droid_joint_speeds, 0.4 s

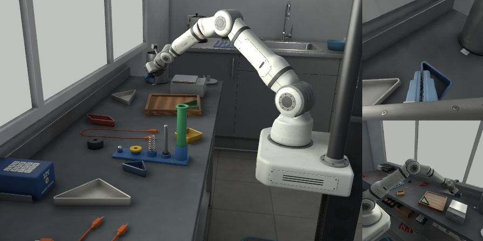R joints 31 48 75 145 -7 35, 766 -435 96, 64 -46 -62, -55 -83 5, 3. Torso joints 444. Base. Camera 151 1356 546, 22 -91 -34, -97 -24 2

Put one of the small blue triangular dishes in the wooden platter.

[0.06, -0.39, 0.76, -1.06, 0.73, 0.59, 1.00, 0.000, 0.000, 0.000, 0.000]
